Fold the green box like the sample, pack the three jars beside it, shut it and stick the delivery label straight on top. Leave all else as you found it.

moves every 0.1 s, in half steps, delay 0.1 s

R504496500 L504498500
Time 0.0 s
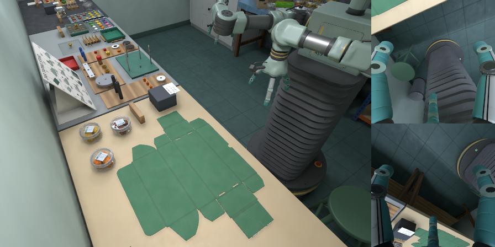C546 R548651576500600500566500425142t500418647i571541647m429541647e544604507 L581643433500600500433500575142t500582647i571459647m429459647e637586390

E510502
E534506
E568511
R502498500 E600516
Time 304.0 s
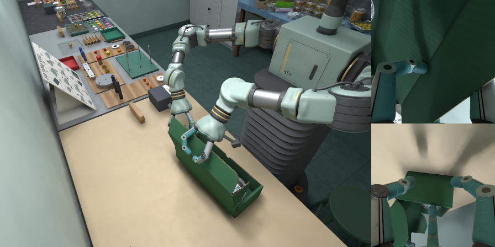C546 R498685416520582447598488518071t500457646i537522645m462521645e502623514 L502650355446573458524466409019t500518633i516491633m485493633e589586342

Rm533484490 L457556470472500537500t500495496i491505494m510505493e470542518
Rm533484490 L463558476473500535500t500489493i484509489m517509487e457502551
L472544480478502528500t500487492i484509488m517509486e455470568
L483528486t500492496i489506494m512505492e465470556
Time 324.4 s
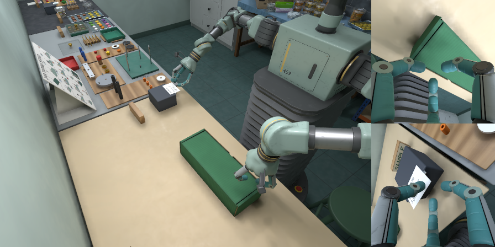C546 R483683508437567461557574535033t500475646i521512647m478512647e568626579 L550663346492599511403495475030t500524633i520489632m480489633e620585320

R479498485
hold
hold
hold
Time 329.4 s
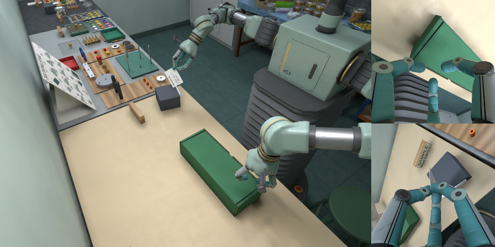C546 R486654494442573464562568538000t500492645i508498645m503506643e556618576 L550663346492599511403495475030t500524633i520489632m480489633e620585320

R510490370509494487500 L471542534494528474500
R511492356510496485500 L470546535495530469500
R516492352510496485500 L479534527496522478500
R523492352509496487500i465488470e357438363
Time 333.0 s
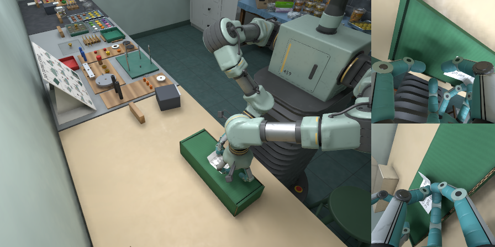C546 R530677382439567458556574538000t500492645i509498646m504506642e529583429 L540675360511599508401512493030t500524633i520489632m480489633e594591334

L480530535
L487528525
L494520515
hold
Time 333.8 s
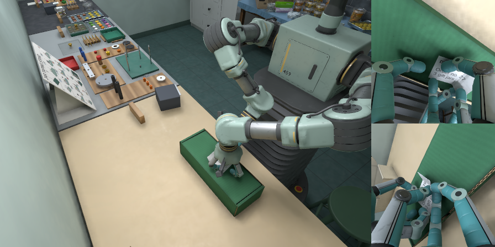C546 R530677382439567458556574538000t500492645i509498646m504506642e529583429 L536681366511599508401512493030t500524633i520489632m480489633e590595337

hold
R500498503
R499498504 L500496503
hold
hold
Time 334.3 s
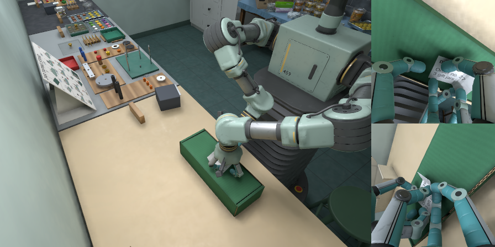C546 R530677382439567458556574538000t500492645i509498646m504506642e528583429 L536681366511599508401512493030t500524633i520489632m480489633e590595337

hold
R505498503500510500500 L500498503
R510498502500518500500
R516498501500526500500
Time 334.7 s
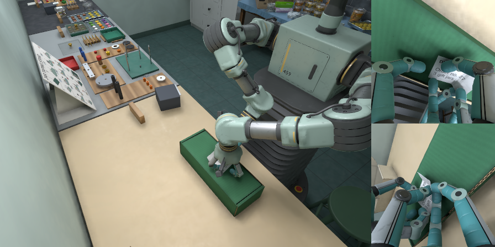C546 R530677382439567458556574537000t500492645i509498646m504506642e529583429 L536681366511599508401512493030t500524633i520489632m480489633e590595337

R517498500500528500500
R514498500
R509498501500512500500
hold
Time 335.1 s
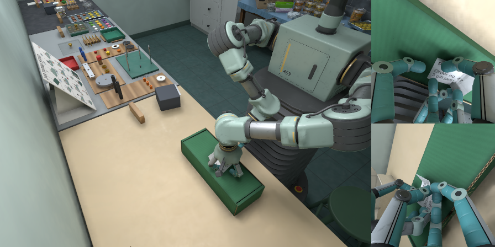C546 R532677382433567467560574529000t500492645i509497645m505506642e532584425 L536681366511599508401512493030t500524633i520489632m480489633e590595337

Rt500522486i463489468m520480476
hold
hold
L514494488497502505500
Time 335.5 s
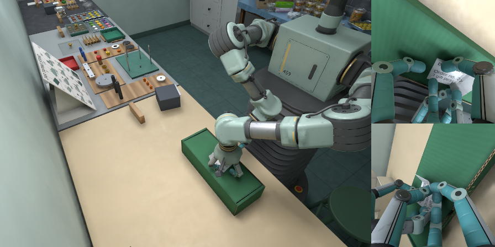C546 R532677382433567469561574528001t500492646i509497645m505506642e533585424 L536681366511599508401512493030t500524633i520489632m480489633e590595337

L527490472493502510500
L538488460490504515500
L541490455489504516500
L539494454491502513500
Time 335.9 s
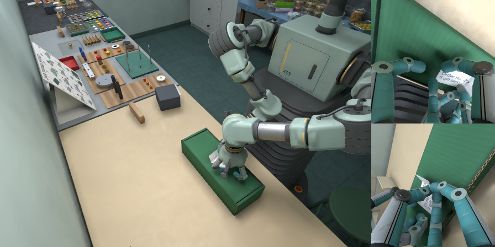C546 R532677382433567469561574528001t500492646i509497645m505506642e533585424 L540680361505600503400505494030t500524633i520489632m480489633e596592332

L537498455492500511500
L526506467495500507500
L515514482
L506520495
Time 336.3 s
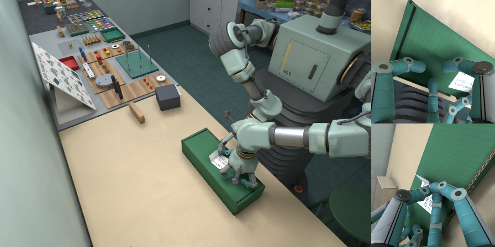C546 R532677382433567469561574528001t500492646i509497645m505506642e533585424 L544681354500600500400500494030t500524633i520489632m480489633e603591328

L502522501
hold
Ri462490467
Lt500500501
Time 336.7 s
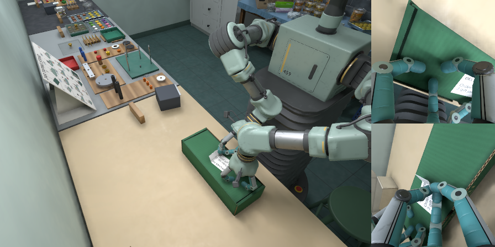C546 R532677382433567469561574528001t500492646i509497645m505506642e533585424 L544683354499600500400499494030t500523632i520488632m480488633e602593328

Li500500501
hold
hold
L503510502
L503514502t500501502
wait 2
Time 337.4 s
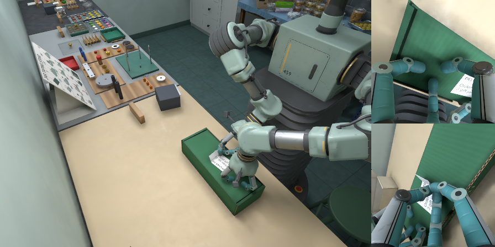C546 R532677382433567469561574528001t500492646i509497645m505506642e533585424 L544683354499600500400499495030t500522632i520488632m480488632e602593328

Li501501502
hold
hold
R503490500 Lt500502503
R504480498
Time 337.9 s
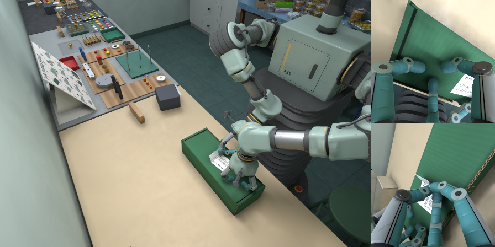C546 R532677382433567469561574528001t500492646i509497645m505506642e533585424 L544683354499600500400499494030t500522632i520488632m480488632e602593328

R505472496501502498500 Li501501503
R505470493t501521486i461490466
R506470492
R506470492501502498500e504478505
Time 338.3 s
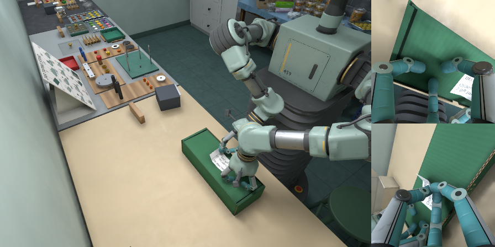C546 R533674381433568469562574528001t500492646i509497645m505506642e533582425 L544683354499600500400499494030t500523632i520488632m480489632e602593328

R507472490e505480503 Lt500502504
R510474490500500497500e505480503
R511474488
R511474488501500498500 Lt500503503
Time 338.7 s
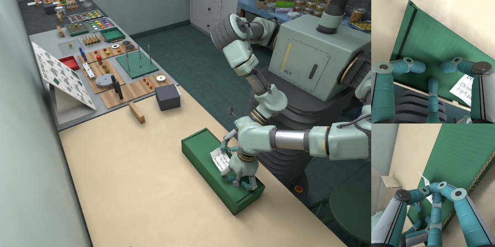C546 R534670380433568470562573528001t500492646i509497645m505506642e534579426 L544683354499600500400499494030t500522632i520488632m480488633e602593328

R511472488501500498500 Li502501503
R510472490
R507470490501500498500
R507468490t501521487i461490465 Lt500504503i502501503
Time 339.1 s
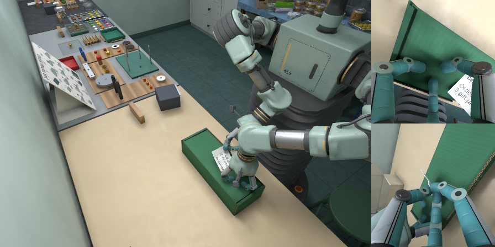C546 R536666378434569470563572528001t500492646i509497645m505506642e535575426 L544683354499600500400499494030t500522632i520488632m480488633e602593328

R504466491501500496500
R505464493
R500460497
R494460501
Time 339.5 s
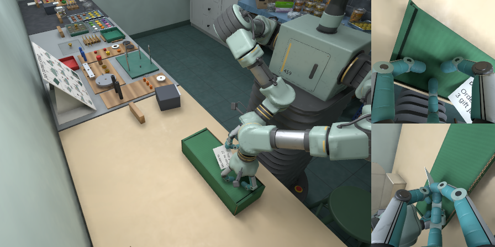C546 R537661376435570471564571529001t500492646i509497645m505506642e535573427 L544683354499600500400499494030t500523632i520489632m480488633e602593328

R495470504
Li503501503
hold
hold
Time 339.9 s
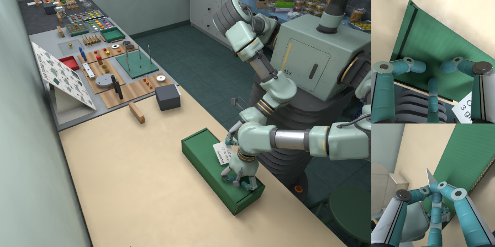C546 R537656376436571471565571529001t500492646i509497645m505506642e535570430 L544683354499600500400499494030t500523632i520489632m480488633e602593328

Lt500504504
Li503500503
Rt501520487i460491464
hold
R497500500
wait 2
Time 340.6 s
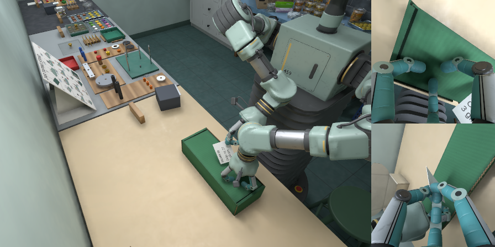C546 R536656376436571471565571529001t500492646i509497645m505506642e535570430 L544683354499600500400499494030t500523632i520489632m480488633e602593328

hold
hold
R494510498 Li504500503
R489520495
R488528499t501520488
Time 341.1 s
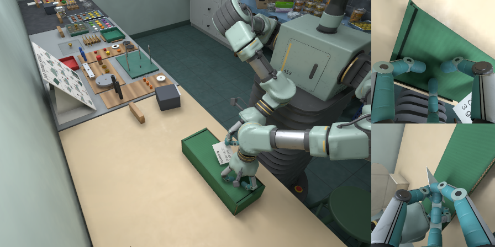C546 R536657376436571471565571529001t500492646i509497645m505506642e535570430 L544683354499600500400499494030t500523632i520489632m480488633e602593328

R491526509499500502500
R496524519
R499522526498500503500
R500522532t501522486i464488468
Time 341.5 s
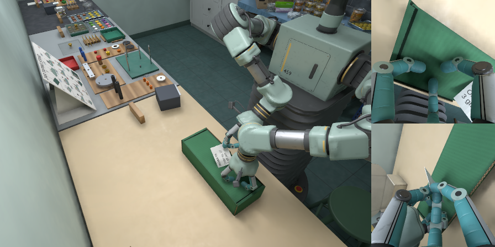C546 R535661377435570470564571528001t500492646i509497645m505506642e534573429 L544683354499600500400499494030t500523632i520489632m480488633e602593328

R500522532499500504500
R497522532
R495524531
R492524529498500503500
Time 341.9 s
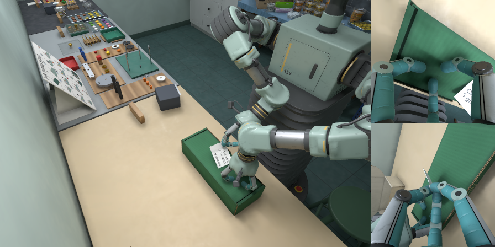C546 R534666382434569470562573528001t500492646i509497645m505506642e533575428 L544683354499600500400499494030t500523632i520489632m480488633e602593328

R489526526 Li504499503
R488526524498500503500 Lt500505504
R489526519498500503500
R490526518499500504500e501518491 Li505499503
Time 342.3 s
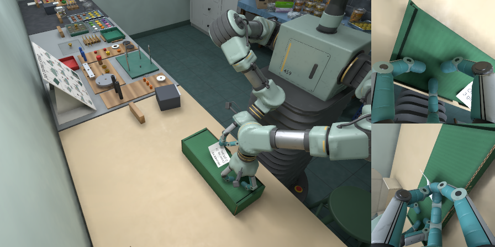C546 R533669386433567469561574527001t500492646i509497645m505506642e532577428 L544683354499600500400499494030t500523632i520489632m480488633e602593328

R491524516e504516491
R494516513
R497508508499500502500 Lt500505505
hold
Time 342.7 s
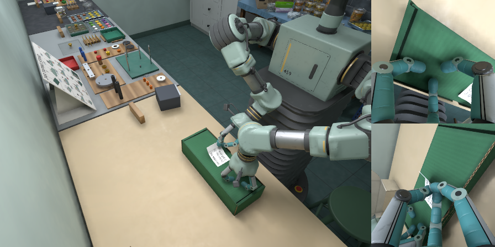C546 R532673388431566469560575527001t500492646i509497645m505506642e532580427 L544683354499600500400499494030t500523632i520489632m480488633e602593328

Rt501521487
hold
hold
R498502503 L503500502t500506504
R495506507 L503486502
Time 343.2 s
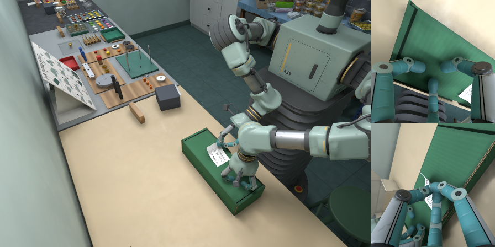C546 R532673388431566469560576527001t500492646i509497645m505506642e533580426 L544683354499600500400499494030t500523633i520489633m480488633e602593328

R493508510 L502472504
R495508511 L498462506501502498500
R498504510 L486466527500514500500t500499499i498500499
L471478548500526500500t500496497i496501498
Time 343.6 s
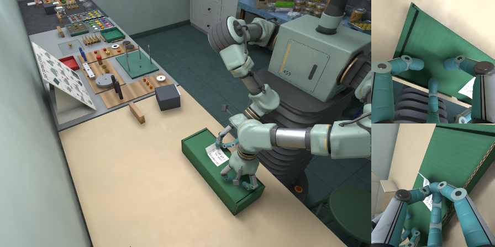C546 R530675389431566469560575527001t500492646i509497645m505506642e532581426 L544679355500600500400500496036t500528636i524488635m480488633e603590328

Rt501521487i463488467 L457490565498538499500t500495497
L451496570498540499500t500497498
L454502565500538500500i499500499
L463504557500530500500
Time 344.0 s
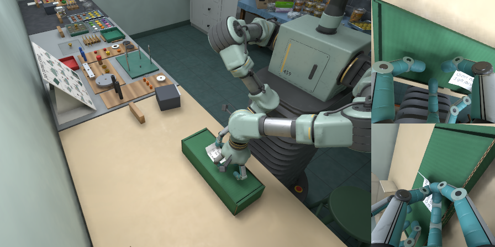C546 R530675389431566469560575527001t500492646i509497645m505506642e532581426 L537678365500600500401500517031t500523633i520489633m480488633e594590335

R502498501 L472508547500524500500
L478508538500520500500
L486506527
L491502516
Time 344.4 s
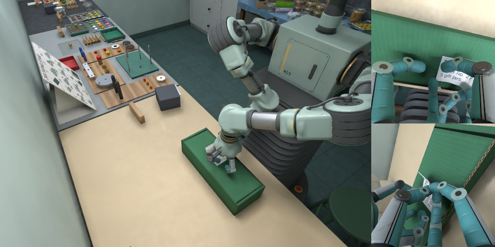C546 R530675389431566469560575527001t500492646i509497645m505506642e532581426 L533680371500600500404500528030t500523633i520489633m480488633e588592339

hold
hold
hold
hold
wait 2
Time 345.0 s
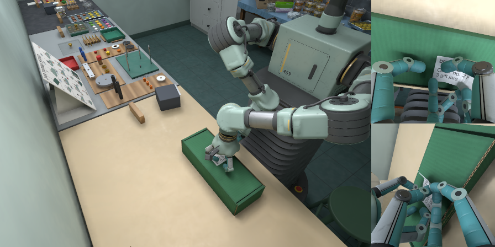C546 R530675389431566469560575527001t500492646i509497645m505506642e532581426 L532680372500600500404500529030t500523633i520489633m480488633e588592340

hold
R503496502
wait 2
Rt501520487i463487466 L500502510
R500498503 L499506516
